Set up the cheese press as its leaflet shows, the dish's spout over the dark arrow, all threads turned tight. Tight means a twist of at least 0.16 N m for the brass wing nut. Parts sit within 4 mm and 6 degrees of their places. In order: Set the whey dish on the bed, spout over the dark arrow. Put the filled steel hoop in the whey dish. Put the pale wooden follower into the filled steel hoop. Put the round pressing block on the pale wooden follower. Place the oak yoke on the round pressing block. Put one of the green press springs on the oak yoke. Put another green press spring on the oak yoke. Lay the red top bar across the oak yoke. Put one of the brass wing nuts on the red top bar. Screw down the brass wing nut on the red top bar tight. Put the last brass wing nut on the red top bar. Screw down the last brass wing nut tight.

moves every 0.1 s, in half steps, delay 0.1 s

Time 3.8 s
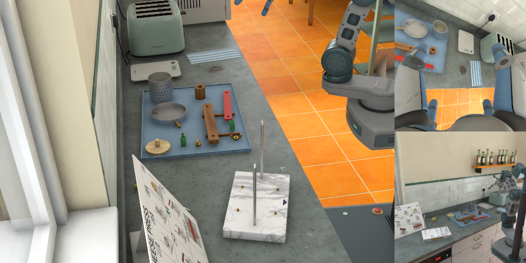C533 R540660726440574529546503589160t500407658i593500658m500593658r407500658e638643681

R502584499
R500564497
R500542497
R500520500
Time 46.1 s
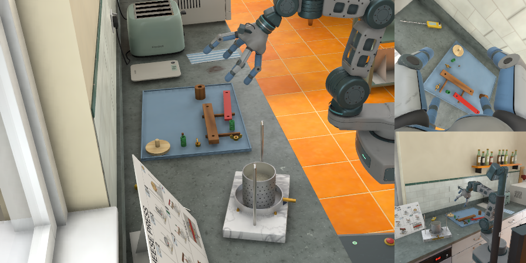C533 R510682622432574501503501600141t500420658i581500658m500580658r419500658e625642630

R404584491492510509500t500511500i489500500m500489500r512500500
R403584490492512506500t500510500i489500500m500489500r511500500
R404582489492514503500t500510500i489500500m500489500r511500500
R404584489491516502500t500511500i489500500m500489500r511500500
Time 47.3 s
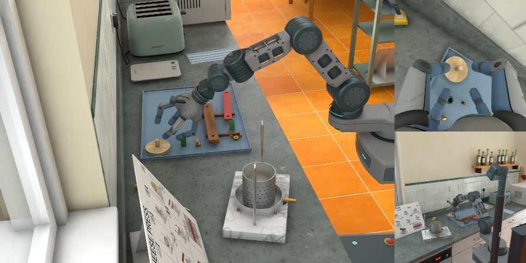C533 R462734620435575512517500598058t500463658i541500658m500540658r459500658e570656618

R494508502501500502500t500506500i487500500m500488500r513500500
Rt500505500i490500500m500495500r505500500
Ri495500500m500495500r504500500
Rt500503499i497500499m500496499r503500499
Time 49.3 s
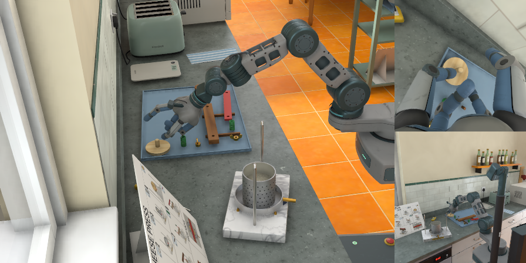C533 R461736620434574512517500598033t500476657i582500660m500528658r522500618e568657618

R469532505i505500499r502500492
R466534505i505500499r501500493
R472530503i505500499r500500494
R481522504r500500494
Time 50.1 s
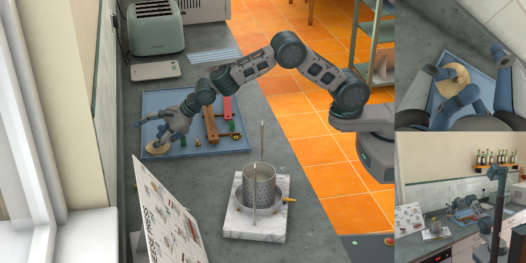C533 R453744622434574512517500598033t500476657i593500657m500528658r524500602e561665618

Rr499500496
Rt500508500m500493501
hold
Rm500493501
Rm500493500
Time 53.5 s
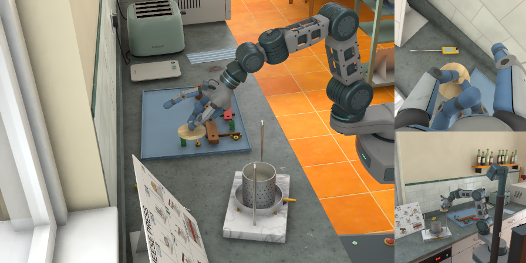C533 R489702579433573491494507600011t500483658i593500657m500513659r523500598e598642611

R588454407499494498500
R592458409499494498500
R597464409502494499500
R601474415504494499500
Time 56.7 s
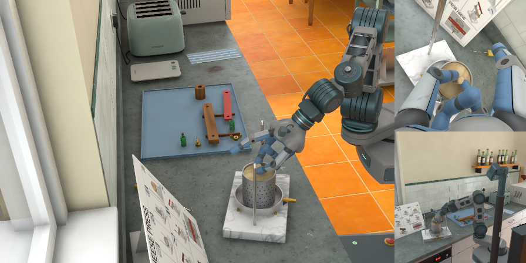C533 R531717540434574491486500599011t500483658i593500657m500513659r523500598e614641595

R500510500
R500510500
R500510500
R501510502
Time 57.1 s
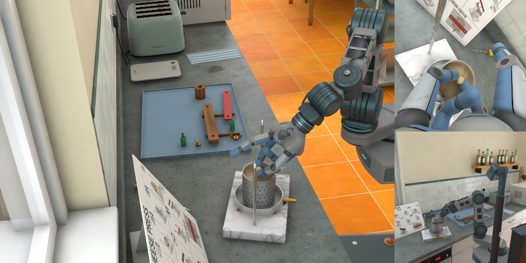C533 R531719540434574491486500599011t500483658i593500657m500513659r523500598e614641594

R501510502
R500510500
R500508500
hold
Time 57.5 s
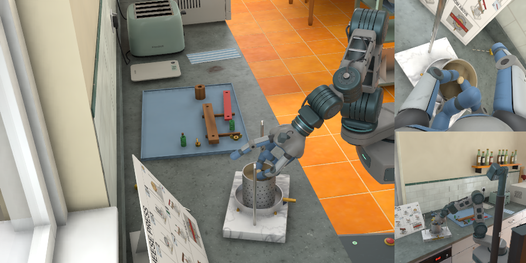C533 R531722540434574491486500599011t500483658i593500657m500513659r523500598e613641594

hold
hold
Rt500492500m500507500
Rt500489499
Rt500491497
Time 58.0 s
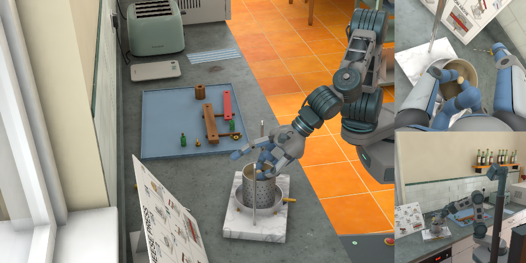C533 R531722540434574491486500599020t500477658i593500657m500516658r523500598e613641594

Rt500495499m500507500
Rt500502500m500504499
Rt500504501m500502499
R500500500t500504501m500502499
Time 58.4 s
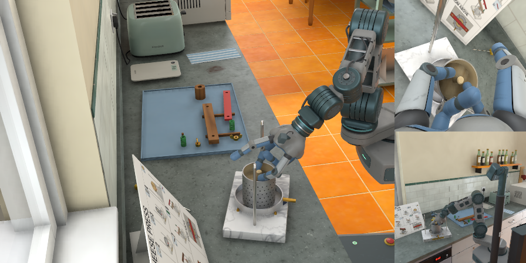C533 R531722540434574491486500599027t500475657i593500657m500521657r523500598e613641594

Rm500502500
Rm500503501
Rm500502502
hold
Rm500500502
Rm500500502
R510488503m500499501
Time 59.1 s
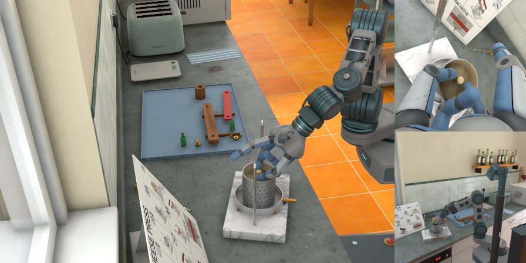C533 R531722540434574491486500599025t500477658i593500657m500522659r523500598e613641594

R528468504
R540436507501498502500m500500498
R540404513507496502500
R521386525513492500500
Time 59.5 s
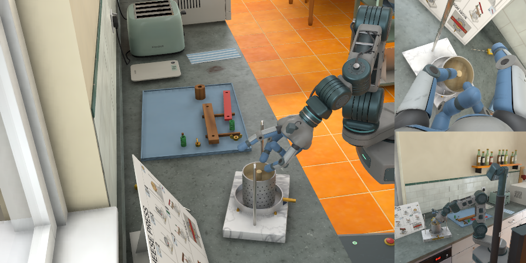C533 R538709541433574491485499599025t500477658i593500657m500521658r523500598e619640601

R491382539518488501500
R465398563519488499500
R448426591515492496500t500501500
R442456613506504495500
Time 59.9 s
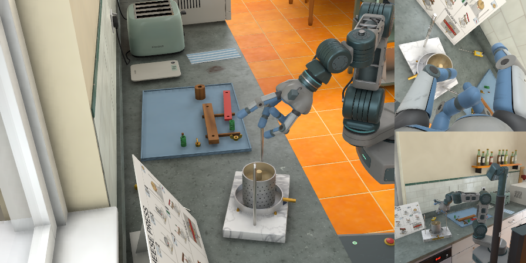C533 R533689554435575494477488596025t500477658i593500657m500522657r523500598e621641607

R447484624499514496500e495502551
R454504626494522495500
R458516628491526494500
R462522627491526494500
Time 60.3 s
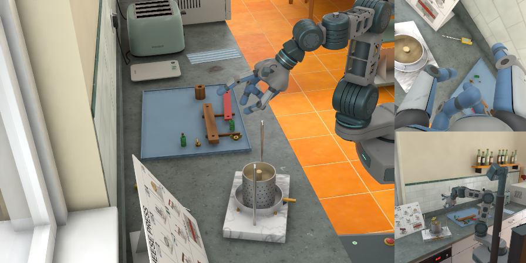C533 R523688580437578500490491599024t500478658i593500657m500522657r523500598e621641618

R467526627492526496500
R472530630493526500500
R476532629494524502500
R481534629495522504500
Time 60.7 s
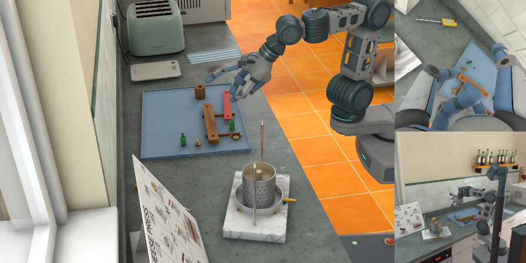C533 R516694608439579508508497600024t500478658i593500657m500522658r523500598e623641626

R482534627495522506500
R486534630496520508500
R489534630499518508500
R491536629500516507500
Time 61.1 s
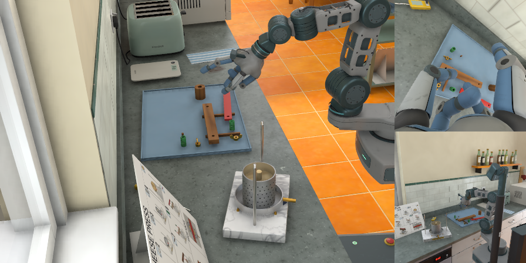C533 R513702635437576515523500597024t500478658i593500657m500522658r523500598e624641632

R492538628500516507500
R492538630500516507500e483494535
R491538629502514506500
R490540627502514503500
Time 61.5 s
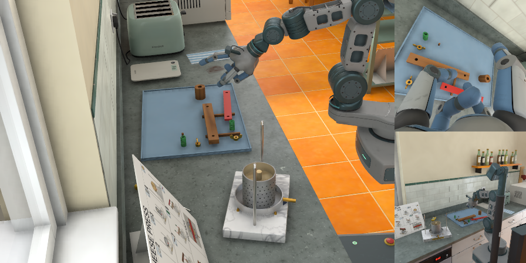C533 R511710663436573522534501594024t500478658i593500657m500522658r523500598e621640638

R487542627501514502500
R484544626500514500500
R480548624500514500500
R472554613502512499500
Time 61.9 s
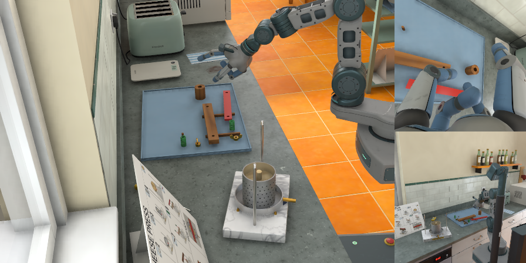C533 R508719690439573529543501590024t500478658i593500657m500522658r523500598e609641648

R461562599500510497500
R459562575
R463552547500504500500
R474532519
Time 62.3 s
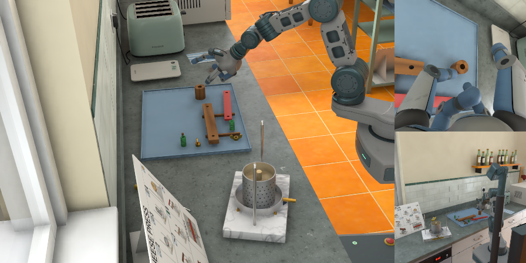C533 R500732707441575531548501588024t500478658i593500657m500522658r523500598e595647658

R485514504
hold
hold
hold
hold
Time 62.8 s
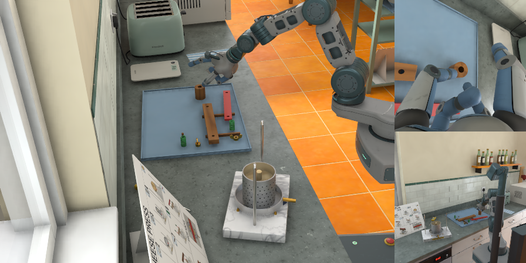C533 R499733707441574532548501588024t500478658i593500657m500522658r523500598e592648659

hold
Rt500487500m500507499
hold
Rt500486500m500507499
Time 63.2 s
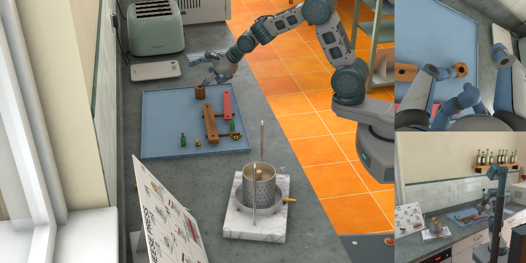C533 R499733707441574532548500588038t500469658i593500657m500526657r523500598e592648659

Rt500492500m500509500
Rm500510501
Rm500511501
Rm500510501
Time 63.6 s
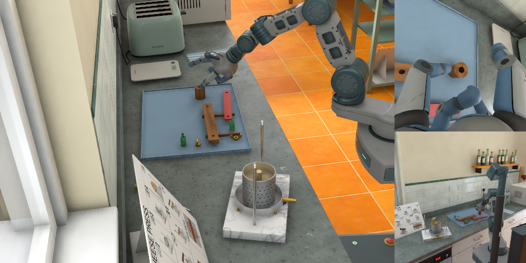C533 R499733707441574532548500588056t500461658i593500657m500536657r523500598e592648659

Rm500507500
hold
hold
R491510504
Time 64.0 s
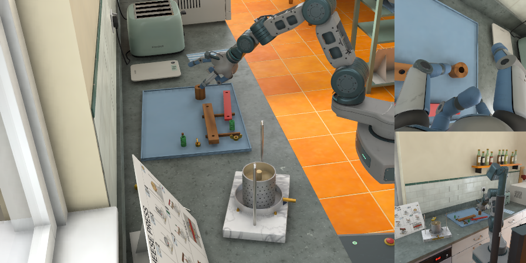C533 R499733707441574532548500588063t500461658i593500657m500543657r523500598e592648659

R483522510502498499500
R475532513
R472534516
R475530513
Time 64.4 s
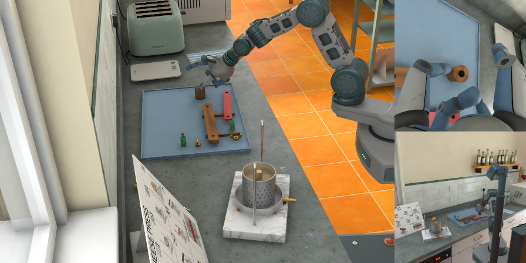C533 R494739710441575532547500588063t500461658i593500657m500543657r523500598e586652662

R482524509
R491512504
hold
hold
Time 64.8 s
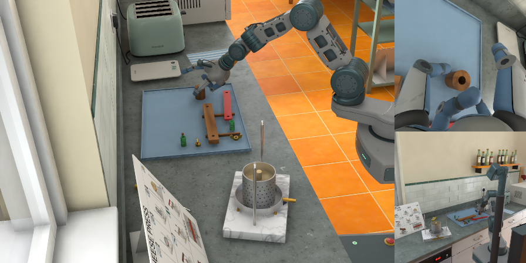C533 R491742711441574532547500588063t500461658i593500657m500543657r523500598e583654663

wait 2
Rt500511500m500494502
hold
Rm500494502
Rm500491500
Rm500490499
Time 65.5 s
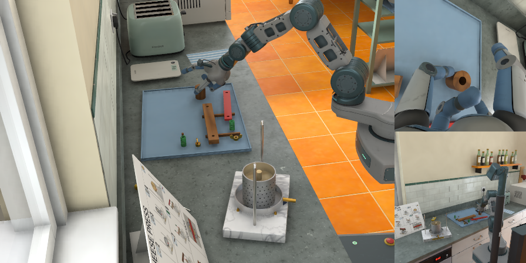C533 R491742711441574532547500588048t500471658i593500657m500538659r523500598e583654663

Rm500489499
Rm500490498
Rm500490498
Rt500501499m500489498
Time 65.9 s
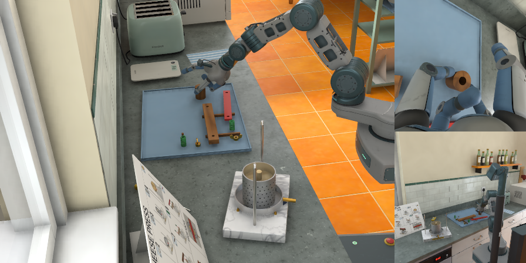C533 R491742711441574532547500588039t500471658i593500657m500528659r523500598e583654663

Rt500503498m500489497
Rt500505497m500488496
Rt500508497m500485494
Rt500510496m500485493
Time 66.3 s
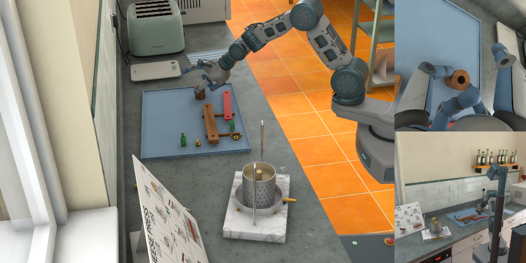C533 R491742711441574532547500588037t500469658i593500657m500525659r523500598e583654663

R500484500
R500456497
R503428478501498502500
R509410448501492502500
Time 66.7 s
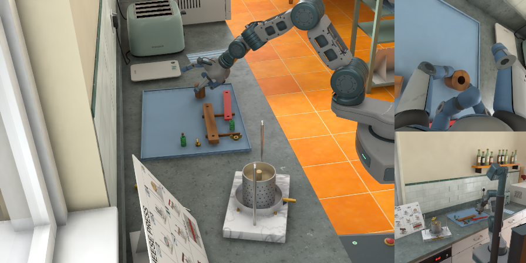C533 R491737710441574532547500588036t500469657i593500657m500525659r523500598e587651660

R515412419500488500500
R518424397499486498500
R520438383499484498500e560472450
R520448376500482500500
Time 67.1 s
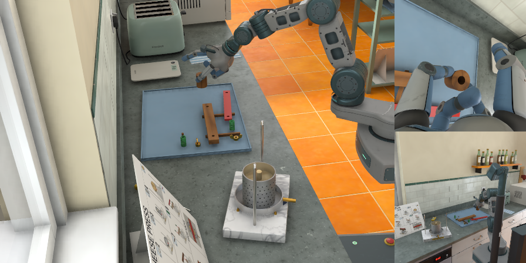C533 R495719692438574527540500592036t500469657i593500657m500525659r523500598e599643650

R522456375500482500500
R522460372499482498500
R522462369499482498500
R524464371497482500500
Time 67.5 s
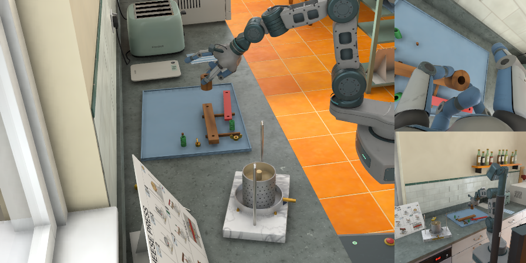C533 R499710666435574519527500596036t500469657i593500657m500525659r523500598e611640640

R524466371499480498500
R521466370499480498500
R521466370499482498500
R524466371499482498500
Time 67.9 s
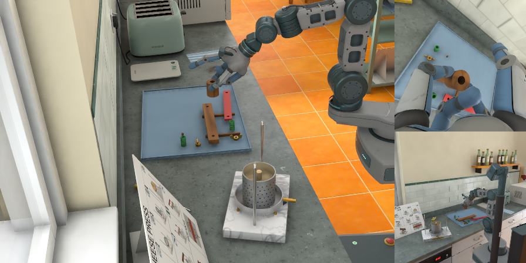C533 R504702639433574509514500599036t500469657i593500657m500525659r523500598e619640634

R524466371499482498500e516502485
R523466373497484500500
R523468373497484500500
R524470371500486500500
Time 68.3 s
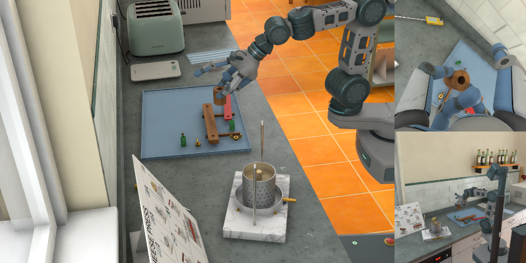C533 R509695611433574500502502600036t500469657i593500657m500525659r523500598e622641630

R525470369500486500500
R526472371500486500500
R530474373499488498500
R533478373500490500500
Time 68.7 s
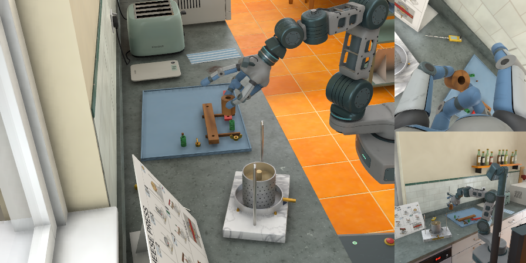C533 R515689584433574493492502600036t500469657i593500657m500525659r523500598e620641621

R540486373500492500500
R553496376500492500500
R566512387503494500500
R577530399504496502500
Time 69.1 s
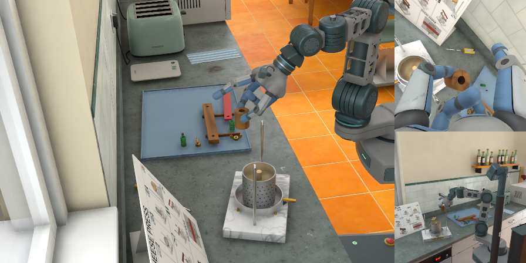C533 R525687557434574489486502599036t500469657i593500657m500525659r523500598e619640610

R565554417504498502500
R532578439503500500500
R498582464502502499500
R475564483t500503500m500496498
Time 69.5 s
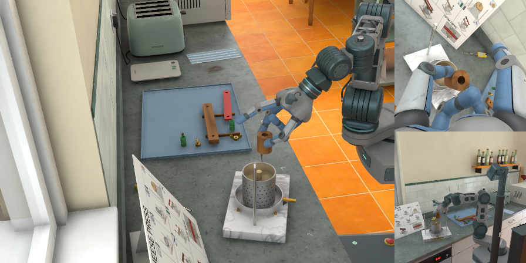C533 R535700541433574491485499599036t500469657i593500657m500525659r523500598e618640600

R475536493t500505500m500494497
R486514501t500507501m500491496
Rt500510500m500487495
Rt500511498m500486495
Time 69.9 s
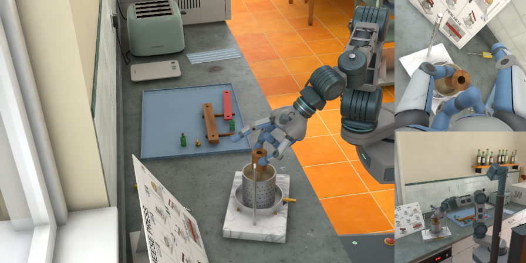C533 R531707540434574491486499599037t500469659i593500657m500526658r523500598e615640598

Rt500513494m500486494
R500502500497502500500
R500510500492508499500
R500522500489512498500
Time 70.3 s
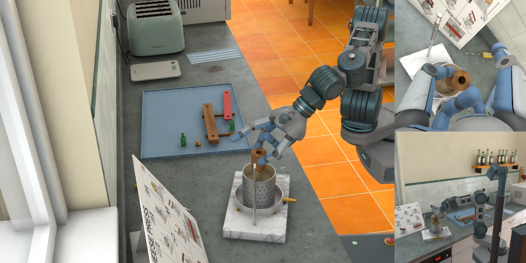C533 R531707540434574491487501599036t500472658i593500657m500527659r523500598e615640598

R500534500492510499500
R500540500494504499500
R500536500
R501526502
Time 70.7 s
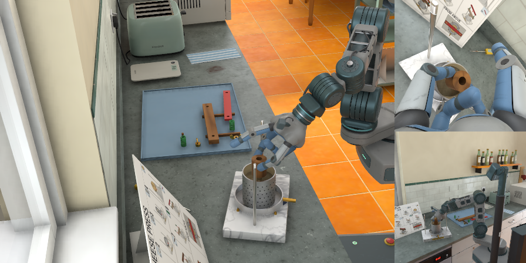C533 R531714540434574490492506600036t500472658i593500657m500528659r523500598e614641596

hold
R500504500
hold
hold
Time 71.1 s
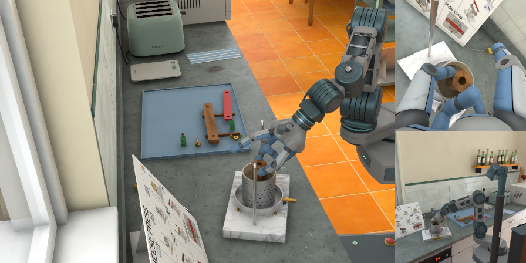C533 R531717540434574490492506599036t500472658i593500657m500527659r523500598e614641596

hold
Rt500486499m500508499
Rt500489498m500507499
Rt500490497m500506499
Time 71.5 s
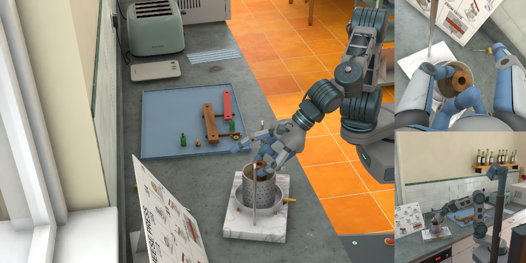C533 R531717540434574490492506600048t500464657i593500657m500531658r523500598e614641596

Rt500494500m500508500
Rt500499501m500504500
Rt500502502
Rt500504501
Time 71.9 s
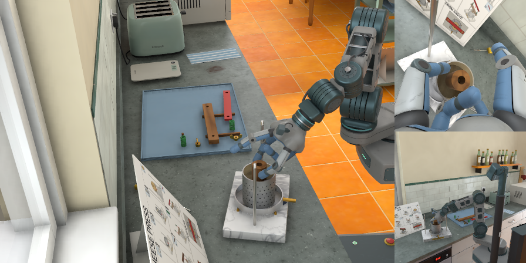C533 R531717540434574490492506600057t500460657i593500657m500537658r523500598e614641596

hold
hold
hold
R521476505t500491500i476500504m500510500r489500525
R543450511499504498500i457500502r440500558
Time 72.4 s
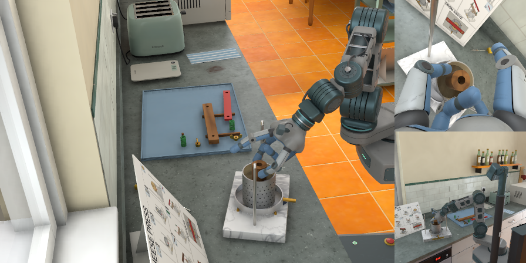C533 R531717540434574490492506599055t500463658i593500657m500537658r523500598e614641596

R559422526494516489500t500492500r442500553e529500546
R559406543488526477500i472500497r444500534e527502547
R542400571487530465500i487500497r467500511e521502542
R522404593489526461500e510502530
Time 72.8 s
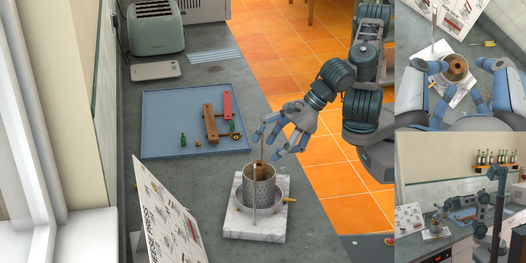C533 R543700547441581493505512599074t500454658i550500659m500546658r466500655e621641607

R492424610495506466500e499502536
R468446621502486476500e496502548
R453472632505482486500
R450494634504488495500
